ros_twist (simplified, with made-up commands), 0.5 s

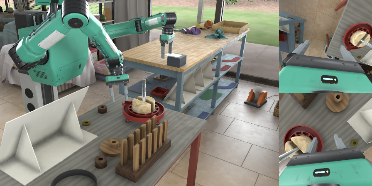R 469 -38 160, 27 -24 -93, -68 -73 -1, 60. L 559 377 304, 0 -1 -100, 0 -100 1, 110. Base. Camera 1111 -1149 768, -39 82 -41, 90 44 2

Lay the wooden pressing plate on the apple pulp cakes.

right_twist: {linear: {x: 0.079, y: -0.221, z: -0.070}, angular: {x: -0.15, y: -0.11, z: -0.62}}
right_gripper: {position: 0.060}
left_twist: {linear: {x: 0.001, y: -0.001, z: 0.000}, angular: {x: 0.00, y: 0.00, z: 0.00}}
left_gripper: {position: 0.110}
cmd_vel: {linear: {x: 0.000, y: 0.000}, angular: {z: 0.000}}
